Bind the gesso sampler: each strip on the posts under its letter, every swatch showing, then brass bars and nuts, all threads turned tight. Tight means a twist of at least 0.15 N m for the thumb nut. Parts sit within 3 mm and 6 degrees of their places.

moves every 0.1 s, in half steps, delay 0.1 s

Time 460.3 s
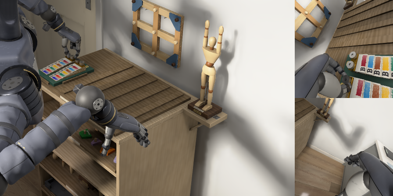C532 R489714530500600500584500554096t515488623i521606624m504606625r487607622l472604602e413692465 L424759756500600500401500511007t516469624i515438625m507455563r490458557l478459551e350662725

hold
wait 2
Lt500489497i502511497
L500496500500490500500t500499500i500501500
L500496500500452500500t500501500i500499500
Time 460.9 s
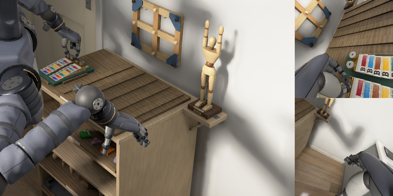C532 R489714530500600500584500554096t515488623i521606624m504606625r487607622l472604602e413692465 L424759756500600500400500510008t516469624i515438625m507455563r490458556l478458551e350661725

L499498498500412500500t500502500i500498500
L499498498500394500500t500503500i500497500
L501498498500390500500
L502500499500390500500
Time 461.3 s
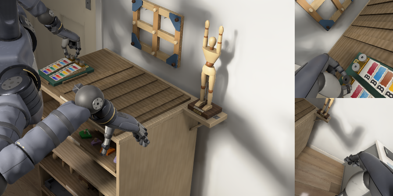C532 R488714530500600500584500554096t515488623i521606624m504606625r487607622l472604602e413692465 L424758756500600499415500448013t516473625i515435626m507455563r490458556l478458551e363644723

L499502502500390500500i500499500m500501505r500500503l501502503
L497502503501390502500i500499500m500500506r500501504l500501503
L494502500501396502500m500500503l500500503
L495502497501436502500m500501503l500500503
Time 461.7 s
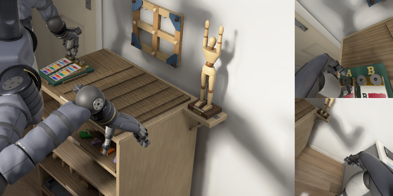C532 R489714530500600500584500554096t515488623i521606624m504606625r487607622l472604602e413692465 L424758756500600500481500402015t516474625i515433626m507456568r490459559l478459553e383640725

L498502499500478500500m500501504r500500502l500500502
L498500501500496500500m500501504l501502503
Lr500500502l501502503
Lm500500502r500500502l501501503
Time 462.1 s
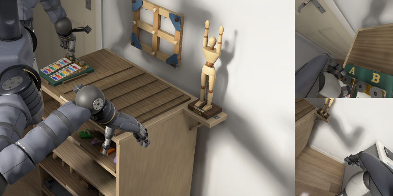C532 R489714530500600500584500554096t515488623i521606624m504606625r487607622l472604602e413692465 L423758756500600500500500400014t516474625i515433626m507457572r490459561l478460557e385640725

Lt500495500i500505500m500499502r500501504
L501500502500502500500t499494500i500506500
Lt499494500i500506500
L500500500t500496499i500504499
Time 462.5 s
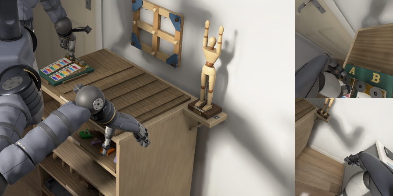C532 R489714530500600500584500554096t515488623i521606624m504606625r487607622l472604602e413692465 L423758756500600500500500400009t515471625i515437626m507457574r490460565l478461559e385640725

L500500500500502500500t501489496i502511496m500500498r500500499l500500499
Lt502482493i503518493m500500497r500500497l501500497
L500500500500508500500t502479493i503519493m500500497
L502498501500546500500m500500497r500500497l501499497
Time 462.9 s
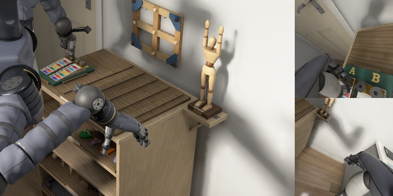C532 R489714530500600500584500554096t515488623i521606624m504606625r487607622l472604602e413692465 L423759756500600500498500400007t515470624i515439625m507456572r490460563l479461557e384640725

L502498501500588500500m500500497r500500497
L502498501499606498500m500500497l500500498
L502498501499610498500m500500497r500499497l500500498
L502498499502608499500
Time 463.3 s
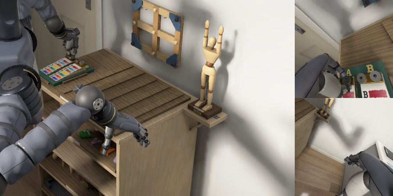C532 R489714530500600500584500554096t515488623i521606624m504606625r487607622l472604602e413692465 L423759756500600499439500421007t515470624i515439625m507456568r490460560l479460554e367643723

L502500499502606499500m500500497r500499497l500499498
L502500499500608500500
L501498498500604500500m500500497r500499498l500499498
L500498500500568500500
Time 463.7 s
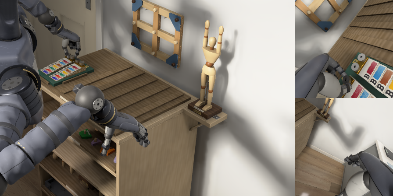C532 R489714530500600500584500554096t515488623i521606624m504606625r487607622l472604602e413692465 L424759756500600500400500490007t516469624i515439625m507456565r490459557l478459552e351659724

L500500500498526501500
L501498498t500480493m499499499r500498499
hold
Lt500484495i503515495m500499500r500499500
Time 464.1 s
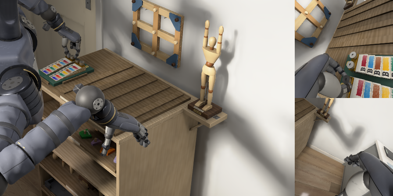C532 R489714530500600500584500554096t515488623i521606624m504606625r487607622l472604602e413692465 L424759756500600500401500511007t516469624i515439625m506455563r490457556l478458551e351661725

Lt500494498i501506498m501500500r500501500
L500498500500494500500t501501500i500499500m501501500
L500500500500456500500t501502500i500498500r500501500
L500500500500414500500t501503500i500497500
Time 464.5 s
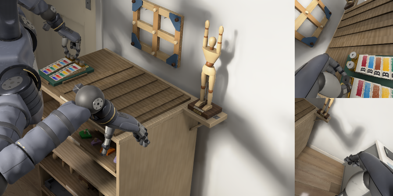C532 R489714530500600500584500554096t515488623i521606624m504606625r487607622l472604602e413692465 L424759756500600500400500505010t517471624i515437625m507456563r490458556l478458551e351659724

L499498498500398500500t500503500i499497500
L501498498500398500500
L502500499502396499500i500498500m499501504r500501502l500501502
L499502502502392499500t499500500m499501506r500501503l500501503
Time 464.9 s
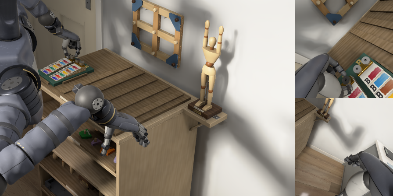C532 R489714529500600500584500554096t515488623i521606624m504606625r487607622l472604602e413692465 L424758756501600499424500435014t517474624i515434625m507456563r490458556l478458551e368643723

L497502503501390502500m499499507r500501507l501503504
L496500501501392502500t499500500m500500506l501501505
L496500499501424502500t499500500m500500505
L497502497499468502500r500500502l500500503
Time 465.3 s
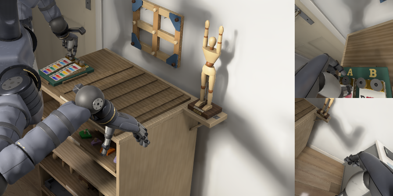C532 R489714530500600500584500554096t515488623i521606624m504606625r487607622l472604602e413692465 L424758756500600500492500400015t516474625i515432626m506457571r491460563l479461557e383641725

L498500501500492500500m500500502r500500502
Ll500500502
Lr500500502
hold
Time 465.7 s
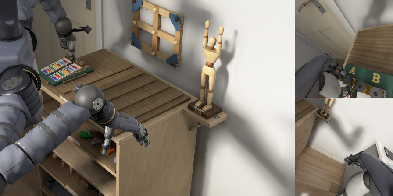C532 R489714530500600500584500554096t515488623i521606624m504606625r487607622l472604602e413692465 L423758756500600500500500400015t515474625i515432626m507457574r490460565l478461559e384641726

hold
hold
L498502501
hold
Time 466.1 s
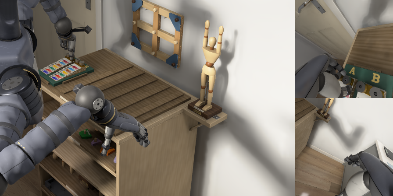C532 R489714530500600500584500554096t515488623i521606624m504606625r487607622l472604602e413692465 L423759756500600500500500400015t515474625i515432626m507457574r491460566l478461560e384641726

hold
Lt500498500i500502500
L500500500500502500500t500494500i500505500
Li500505500
Lt500495500i500506500
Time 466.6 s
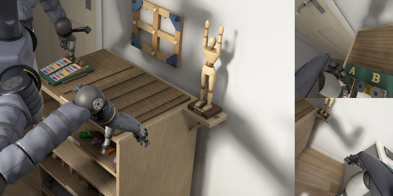C532 R489714530500600500584500554096t515488623i521606624m504606625r487607622l472604602e413692465 L423759756500600500499500400009t515471625i515436626m507457574r491460566l478461560e383641726

L501500502500502500500t500499500
L501500502500510500500t500492498i501508498r500500499l500500499
L501500502500546500500t501484495i502515495m500500497r500500497l501500497
L502498501500586500500t502478492i503519492
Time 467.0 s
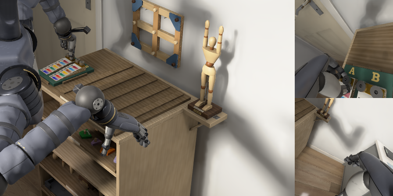C532 R489714530500600500584500554096t515488623i521606624m504606625r487607622l472604602e413692465 L423759756500600500484500401008t515470625i515439626m507457573r491460565l479461559e381641725

L502498501500606500500m500500497r499500497l501499497
L502498501499610498500t502477492i504519493m500500497r499500497
L502498499499608498500t501478493i503519493m500500497r500500497l500500498
L502498499500606500500m500500497r500500497l500500498
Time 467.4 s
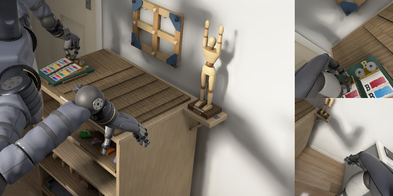C532 R489714530500600500584500554096t515488623i521606624m504606625r487607622l472604602e413692465 L424759756500600499412500452007t515469624i515439625m507457568r490460561l479460555e361646723

L502500499500608500500
L500500500500604500500m500500497r500499497l500499498e447586511
L500498500500568500500
L500498500500526500500m500500497r500499498l500499498
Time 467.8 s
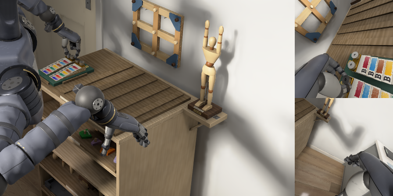C532 R489714530500600500584500554096t515488623i521606624m504606625r487607622l472604602e413693465 L423759756500600500400500509006t516469624i515438626m507457566r490459558l478459553e350662725

L502498499
Lm500499498r500499498l500499498
Lt501483494i503517494r500499499l500500499
Lt500493498i501506498m500500501l500500501
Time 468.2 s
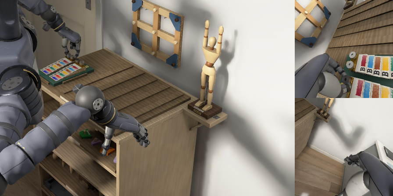C532 R489714530500600500584500554096t515488623i521606624m504606625r487607622l472604602e413693465 L424759756500600500401500511007t516469624i515438626m507456563r490458556l478458551e350662725

L500500500500494500500t500501500i500499500m500501501r500501501
L500500500500456500500t500502500i500498500
L500500500500414500500t500503500i500497500
L500498500500398500500t500503500i500496500
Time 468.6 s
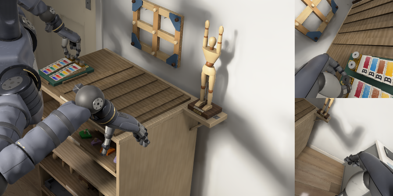C532 R488714530500600500584500554096t515488623i521606624m504606625r487607622l472604602e414692465 L423759756500600499405500469012t516472625i515435626m507457564r490459557l478458552e353655723

L502498499500398500500t500503500i500496500m500500504r500500502l500500501
L502500499500396500500i500498500m500500506r500499504l501502505e597440503
L498502501502392499500t500501500m499500506r500500505l501501504
L494502502502390501500m499500505r500501503e590480509
